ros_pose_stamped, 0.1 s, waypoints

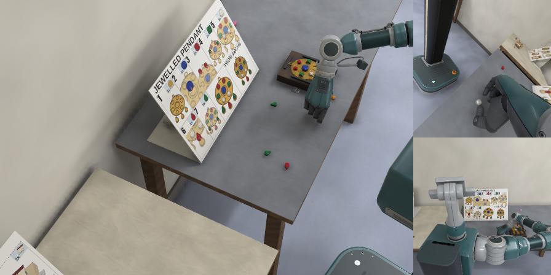R 424 -202 11, -1 -1 -100, -36 93 0, 15, tips 17 26 106, 17 68 108, 7 43 74, -10 40 66, -21 39 60. Base. Camera -24 870 1471, 38 -44 -81, -78 -62 -3
pose: {position: {x: 0.4240, y: -0.2018, z: 0.0113}, orientation: {x: 0.182, y: -0.983, z: 0.002, w: 0.004}}
gripper: {position: 0.0147}
thumb: {thumb_x: 0.0172, thumb_y: 0.0260, thumb_z: 0.1065}
index: {index_x: 0.0171, index_y: 0.0681, index_z: 0.1077}
middle: {middle_x: 0.0065, middle_y: 0.0434, middle_z: 0.0738}
ring: {ring_x: -0.0100, ring_y: 0.0403, ring_z: 0.0664}
little: {little_x: -0.0210, little_y: 0.0388, little_z: 0.0595}
base: {forward: 0.0000, left: 0.0000, turn_left: 0.000}

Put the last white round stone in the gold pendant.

pose: {position: {x: 0.4236, y: -0.2012, z: 0.0073}, orientation: {x: 0.178, y: -0.984, z: 0.003, w: 0.004}}
gripper: {position: 0.0146}
thumb: {thumb_x: 0.0173, thumb_y: 0.0258, thumb_z: 0.1066}
index: {index_x: 0.0173, index_y: 0.0676, index_z: 0.1078}
middle: {middle_x: 0.0065, middle_y: 0.0432, middle_z: 0.0733}
ring: {ring_x: -0.0101, ring_y: 0.0403, ring_z: 0.0664}
little: {little_x: -0.0212, little_y: 0.0385, little_z: 0.0584}
base: {forward: 0.0002, left: 0.0004, turn_left: 0.000}
